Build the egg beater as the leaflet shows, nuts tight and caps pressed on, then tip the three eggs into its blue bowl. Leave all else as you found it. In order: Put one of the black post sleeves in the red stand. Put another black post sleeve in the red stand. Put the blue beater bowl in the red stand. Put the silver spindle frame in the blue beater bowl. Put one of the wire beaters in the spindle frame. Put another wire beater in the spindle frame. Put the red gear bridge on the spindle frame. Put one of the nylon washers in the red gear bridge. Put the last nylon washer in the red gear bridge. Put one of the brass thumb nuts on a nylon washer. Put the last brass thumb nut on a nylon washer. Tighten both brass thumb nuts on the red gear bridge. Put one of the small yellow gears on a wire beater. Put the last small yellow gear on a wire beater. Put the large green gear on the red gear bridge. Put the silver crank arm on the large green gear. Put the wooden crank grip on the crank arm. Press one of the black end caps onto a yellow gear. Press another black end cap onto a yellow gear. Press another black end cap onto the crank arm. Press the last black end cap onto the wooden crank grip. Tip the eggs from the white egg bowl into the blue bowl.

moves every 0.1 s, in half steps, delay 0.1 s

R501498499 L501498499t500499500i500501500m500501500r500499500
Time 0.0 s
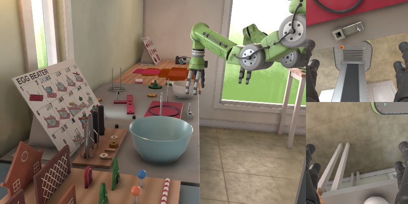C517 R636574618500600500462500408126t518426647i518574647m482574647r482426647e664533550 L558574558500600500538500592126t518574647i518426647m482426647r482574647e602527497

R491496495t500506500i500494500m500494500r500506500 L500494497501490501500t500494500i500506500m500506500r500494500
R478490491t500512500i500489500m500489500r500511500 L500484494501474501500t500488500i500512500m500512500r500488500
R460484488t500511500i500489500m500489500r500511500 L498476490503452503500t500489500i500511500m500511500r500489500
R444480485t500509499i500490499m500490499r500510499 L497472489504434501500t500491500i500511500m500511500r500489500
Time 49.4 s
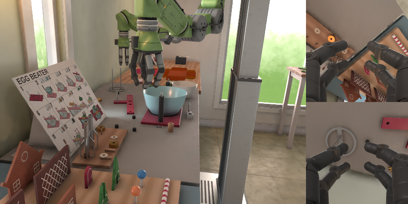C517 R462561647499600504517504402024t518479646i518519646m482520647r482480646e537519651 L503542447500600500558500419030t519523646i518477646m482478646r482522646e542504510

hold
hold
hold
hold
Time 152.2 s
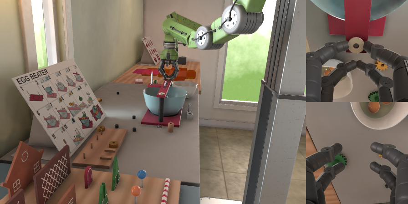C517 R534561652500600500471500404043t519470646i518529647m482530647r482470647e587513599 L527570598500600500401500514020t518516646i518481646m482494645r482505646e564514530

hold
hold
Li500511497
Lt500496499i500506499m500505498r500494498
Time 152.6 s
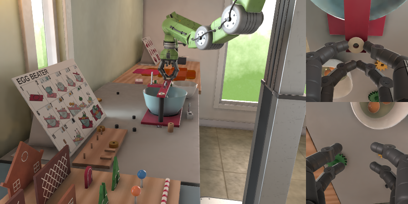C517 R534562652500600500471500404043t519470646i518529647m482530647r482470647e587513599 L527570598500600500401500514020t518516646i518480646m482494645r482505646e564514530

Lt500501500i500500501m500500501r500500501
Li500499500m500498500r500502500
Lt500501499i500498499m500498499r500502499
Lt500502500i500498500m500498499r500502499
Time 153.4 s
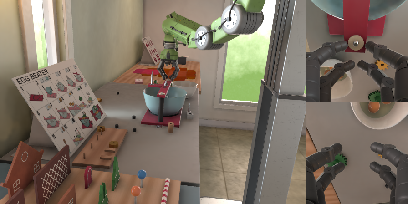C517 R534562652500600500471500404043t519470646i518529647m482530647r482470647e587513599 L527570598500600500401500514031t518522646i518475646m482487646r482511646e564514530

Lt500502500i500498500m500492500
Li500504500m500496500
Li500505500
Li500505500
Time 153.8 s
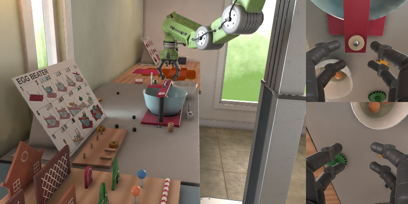C517 R534562652500600500471500404043t519470646i518529647m482530647r482470647e588513599 L527570598500600500401500514045t518528647i518467647m482473646r482527646e564514530

hold
hold
hold
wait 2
L503490497
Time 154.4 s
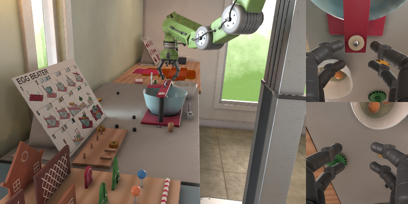C517 R534562652500600500471500404043t519470646i518529647m482530647r482470647e587513599 L527570598500600500401500514040t518528647i518472647m482472646r482528646e564514530

L501476496
L492464488500502500500
L479460473500504500500
L461454454500506500500
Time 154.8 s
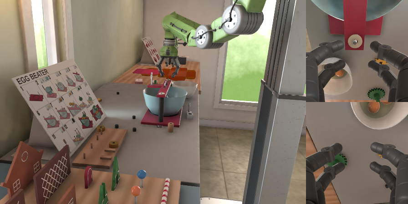C517 R534562653500600500471500404043t519470646i518529647m482530647r482470647e587513599 L526565597500600501401500515040t518528647i518472647m482472646r482528646e564513530

L444446434500508500500
L433444416499512501500
L431452403497514500500
L435468393499514499500
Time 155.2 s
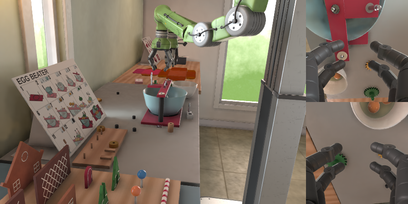C517 R534562652500600500471500404043t519470646i518529647m482530647r482470647e587513599 L514555583499600501403499522040t518528647i518472647m482472646r482528646e561510523

L438488386499516499500
L443510384497516500500
L444528386499518501500
L446542390499518501500
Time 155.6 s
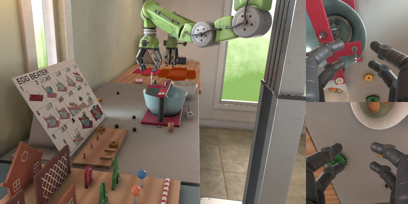C517 R534561652500600500471500404043t519470646i518529647m482530647r482470647e587513599 L501554560500600501406500533040t518528647i518472647m482472646r482528646e558509512

L446552393499518501500
L443558396499516501500
L439560400499516501500
L436560403499516501500
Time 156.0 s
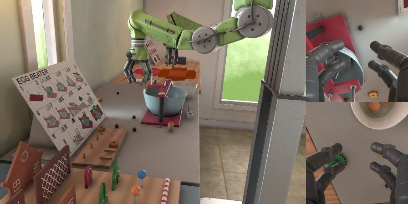C517 R534561652500600500471500404043t519470646i518529647m482530647r482470647e587513599 L489565538500600501410500544040t518528647i518472647m482472646r482528646e557514503

L435560407499516501500
L433562410499516501500
L431562412499516501500
L433562413500514503500
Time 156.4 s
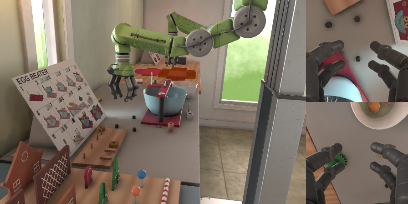C517 R534561652500600500471500404043t519470646i518529647m482530647r482470647e587513599 L475578519501600500416501555040t518528647i518472647m482472646r482528646e550516498

L433560416500510503500
L442552430500508503500
L456540447
L477524469
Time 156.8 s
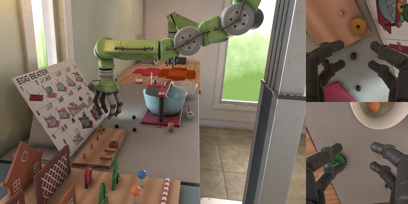C517 R534561652500600500471500404043t519470646i518529647m482530647r482470647e588513599 L462590503501600500421500561040t518528647i518472647m482472646r482528646e538514493

L492508488
hold
hold
hold
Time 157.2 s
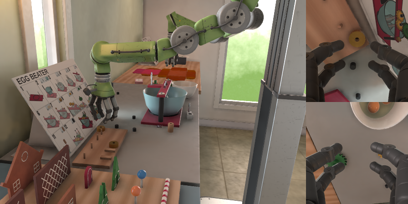C517 R534561652500600500471500404043t519470646i518529647m482530647r482470647e588513598 L459592500500600500421500561040t518528647i518472647m482472646r482528646e535514492

hold
L500500500
L500500500
hold
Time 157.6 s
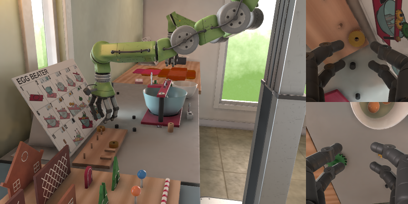C517 R534561652500600500471500404043t519470646i518529647m482530647r482470647e588513599 L459592501500600500421500561040t518528647i518472647m482472646r482528646e535514492

hold
L504510498
L504522498
L504530498
L501528499500500500500
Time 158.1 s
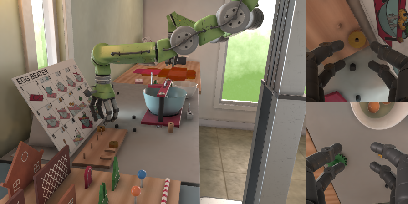C517 R534561652500600500471500404043t519470646i518529647m482530647r482470647e588513599 L460595501500600500421500561040t518528647i518472647m482472646r482528646e535514492

R501498499 L503526500
L501518499
L503512500
L503506500
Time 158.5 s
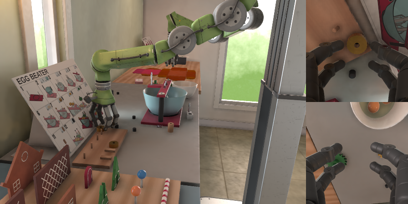C517 R534561652500600500471500404043t519470646i518529647m482530647r482470647e588513599 L459600501500600500421500561040t518528647i518472647m482472646r482528646e533514492

L504502498
hold
hold
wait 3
L504498498
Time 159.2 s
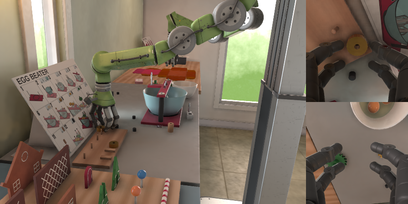C517 R534561652500600500471500404043t519470646i518529647m482530647r482470647e588513599 L460601500500600500421500561040t518528647i518472647m482472646r482528646e533514492

hold
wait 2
Lt500497500i500503500m500502500r500498500
Lt500495500i500505500m500504500r500496500
Lt500495500i500505500m500504500r500496500
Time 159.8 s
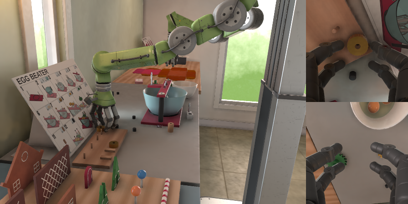C517 R534561652500600500471500404043t519470646i518529647m482530647r482470647e588513599 L460601500500600500421500561039t518527647i518472647m482472646r482528646e533514492

Lt500495500i500505500m500504500r500496500
Lt500495500i500505500m500504500r500496500
Lt500501500i500501500m500504500r500496500
Lt500501500m500504501r500496501
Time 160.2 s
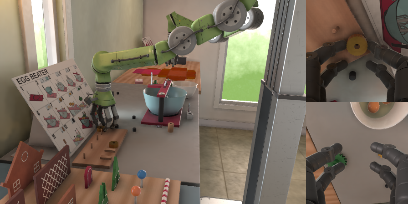C517 R534561652500600500471500404043t519470646i518529647m482530647r482470647e588513599 L460601500500600500421500561030t518522647i518477647m482477646r482523646e533514492

Li500500499m500504500r500496500
Lm500505500r500495500
Lm500505500r500495500
Lm500505500r500495500
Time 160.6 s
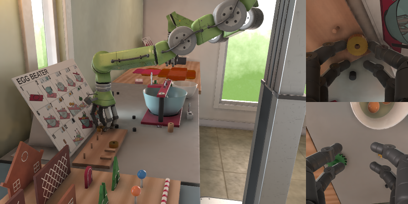C517 R534561652500600500471500404043t519470646i518529647m482530647r482470647e588513599 L460601500500600500421500561031t518523647i518477646m482482647r482518647e533514492

Lm500505500r500495500
Lm500505500r500495500
Lm500505500r500495500
Lm500505500r500495500
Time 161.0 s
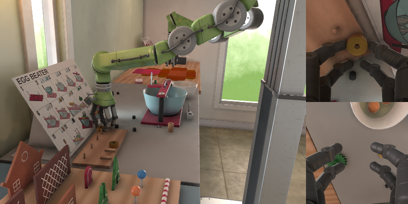C517 R534561652500600500471500404043t519470646i518529647m482530647r482470647e588513599 L460601500500600500421500561031t518523647i518476646m482488647r482512647e533514492

Lm500505500r500495500
Lm500505500r500495500
Lt500492498i500509498m500508496r500491496
Lt500485495i500519494m500517491r500483491
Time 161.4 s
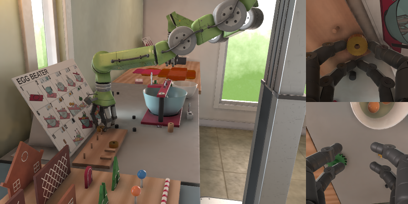C517 R534561652500600500471500404043t519470646i518529647m482530647r482470647e588513599 L460601500500600500421500561031t518523647i518476646m482493647r482507647e533514492

Lt500481493i500526490m500523486r500477486
L501494499
L503480500m500523487r500478487
L503464500500498500500t500482493
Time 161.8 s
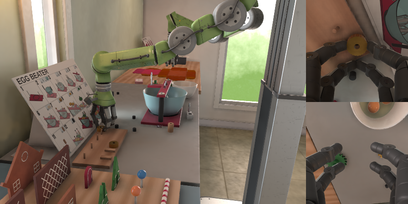C517 R534561652500600500471500404043t519470646i518529647m482530647r482470647e588513599 L460601500500600500421500561026t518520646i518479646m482495646r482505646e533514492

L504462498500480500500
L508468497500458500500
L513472498500432500500
L516470501500412500500
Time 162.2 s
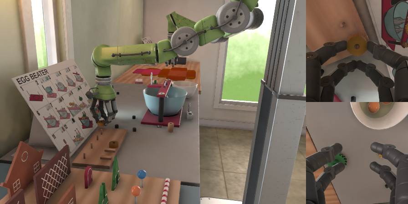C517 R534561652500600500471500404043t519470646i518529647m482530647r482470647e588512599 L460595500500600500413500549026t518520646i518479646m482495646r482505646e536515492

L517472502500400500500
L519476503500396500500
L523480504501396499500
L526484507501396499500
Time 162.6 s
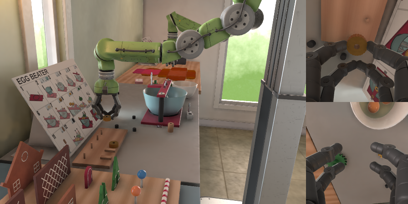C517 R534561652500600500471500404043t519470646i518529647m482530647r482470647e588512599 L463589501499600500401499483026t518520646i518479646m482495646r482505646e540518491

L526488510500398500500
L526494513500404500500
L525498514500424500500
L520500510501444499500
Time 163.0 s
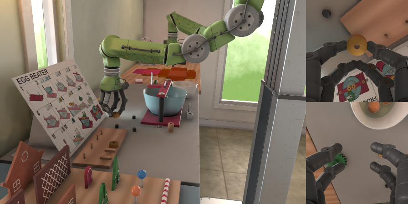C517 R534561652500600500471500404043t519470646i518529647m482530647r482470647e588512599 L468587503499600500438500422026t518520646i518479646m482495646r482505646e546521492

L512500505501470499500
hold
L503498500
hold
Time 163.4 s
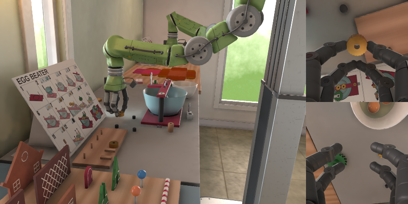C517 R534561652500600500471500404043t519470646i518529647m482530647r482470647e587512599 L471587505500600500460500408026t518520646i518479646m482495646r482505646e548522492

B499499500
B492495500
B479487501
B469481501
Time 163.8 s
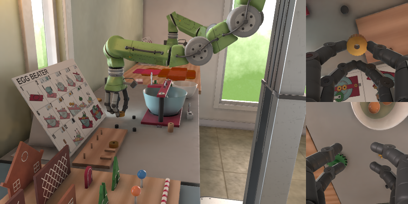C517 R535562653500600500471500404043t519470646i518529647m482530647r482470647e589512599 L472588505500600501460501409026t518520646i518479646m482495646r482505646e549522493

L513490504499500501500 B468480501
B477486500
hold
hold
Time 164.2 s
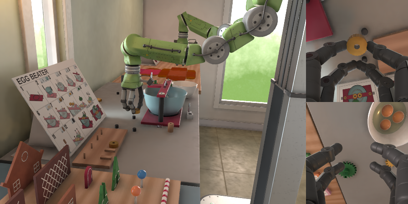C517 R551561659499600499471499404043t519470646i518529647m482530647r482470647e602512604 L488585511499600500460499408026t518520646i518479646m482495646r482505646e562523498

hold
hold
hold
hold
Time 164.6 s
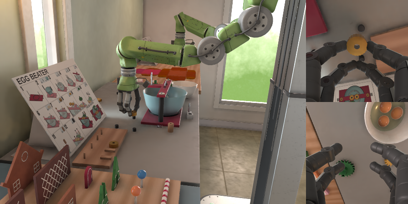C517 R545562657501600500471500404043t519470646i518529647m482530647r482470647e601513604 L483588509501600501460501408026t518520646i518479646m482495646r482505646e561522498

hold
hold
hold
hold
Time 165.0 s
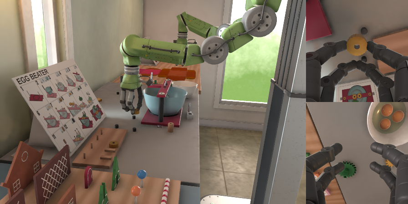C517 R549561659499600500471499404043t519470646i518529647m482530647r482470647e602513604 L486586511500600500460500408026t518520646i518479646m482495646r482505646e562522498

L505482497500478500500
L521460497500452500500
L535442499500426500500
L544438502500410500500
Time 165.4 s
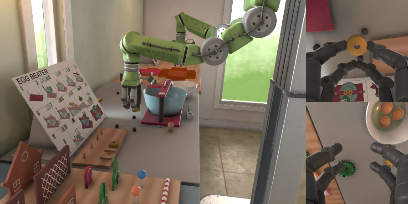C517 R546562658500600500471500404043t519470646i518529647m482530647r482470647e601512605 L487582510500600500481500402026t518520646i518479646m482495646r482505646e564523498

L546442506500400500500
R503498500 L544450507500396497500
L544458507500394497500
L547464507500394497500
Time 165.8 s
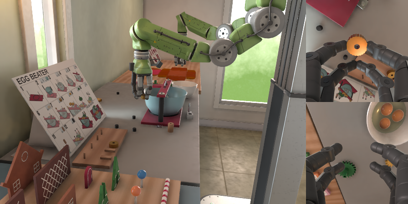C517 R548561658500600500471500404043t519470646i518529647m482530647r482470647e601512605 L497570512500600500550500413026t518520646i518479646m482495646r482505646e570524497

L553468510500394497500
L559470512501394499500
L563472513500396500500
L564474512499404499500
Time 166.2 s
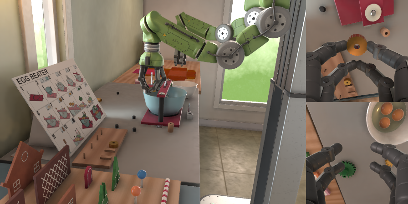C517 R547561658500600500471500404043t519470646i518529647m482530647r482470647e601512605 L507564514500600500596501472026t518520646i518479646m482495646r482505646e577526497

L557476511500422497500
L546482509501444499500
L526490504501470499500
hold
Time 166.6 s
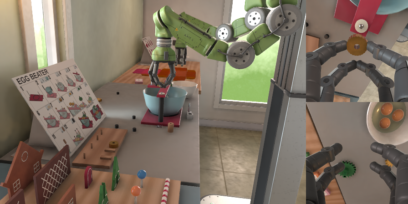C517 R548561658500600500471500404043t519470646i518529647m482530647r482470647e601512605 L518559516500600500598500522026t518520646i518479646m482495646r482505646e586525496

hold
hold
hold
hold
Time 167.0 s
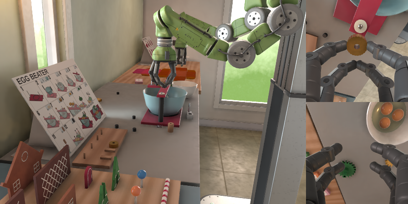C517 R547561658500600500471500404043t519470646i518529647m482530647r482470647e601512605 L518559516500600501597499523026t518520646i518479646m482495646r482505646e587525496

L504500498
L504500498
hold
hold
R501498499 L502508510
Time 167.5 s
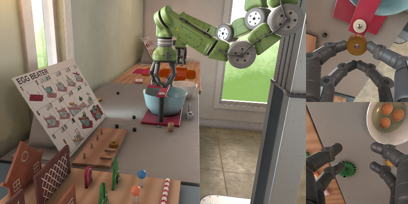C517 R547561658500600500471500404043t519470646i518529647m482530647r482470647e601512605 L518560516500600501597499523026t518520646i518479646m482495646r482505646e587525496

L503518521
L501526525499500501500
L500528521
L501522511
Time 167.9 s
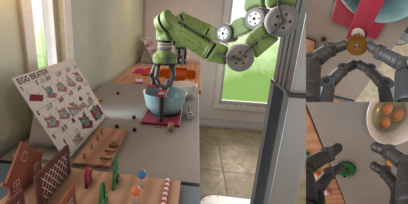C517 R547561658500600500471500404043t519470646i518529647m482530647r482470647e601512605 L518564521500600500597500523026t518520646i518479646m482495646r482505646e586528497

L501514501
L503508497
L501504499
L501502499
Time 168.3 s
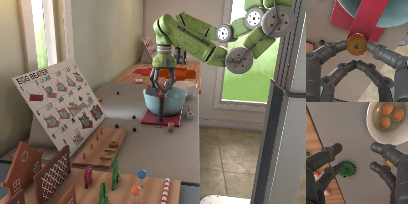C517 R547561658500600500471500404043t519470646i518529647m482530647r482470647e601512605 L518567522500600500597500523026t518520646i518479646m482495646r482505646e587530497

hold
hold
hold
hold
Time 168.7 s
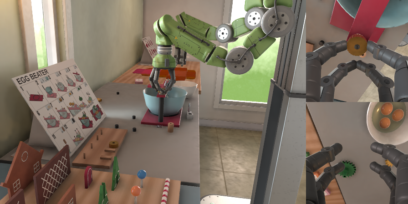C517 R547561658500600500471500404043t519470646i518529647m482530647r482470647e601512605 L518567522500600500597500523026t518520647i518479646m482495646r482505646e587530497

hold
L500498497
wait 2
L500500497
L500504497
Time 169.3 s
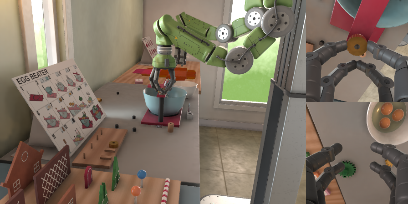C517 R547561658500600500471500404043t519470646i518529647m482530647r482470647e601512605 L518567522500600500597500523026t518520647i518479646m482495646r482505646e586530497

L500506497
L500506497
L500506497
L500506497
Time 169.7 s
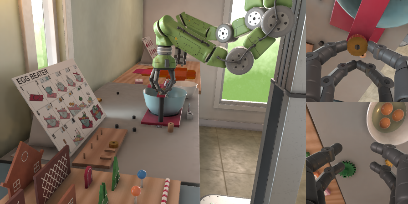C517 R548561658500600500471500404043t519470646i518529647m482530647r482470647e601512605 L518568522500600500597500523025t518521647i518480646m482495646r482505646e586531497

L501498499
hold
hold
hold
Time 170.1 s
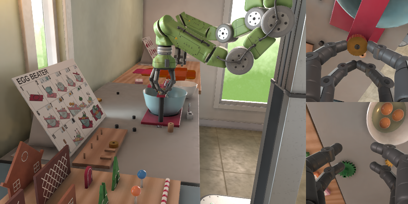C517 R547561658500600500471500404043t519470646i518529647m482530647r482470647e601512605 L518568522500600500597500523025t518521647i518480646m482495646r482505646e586531497

hold
hold
L493500496500548500500
L486500498500598500500
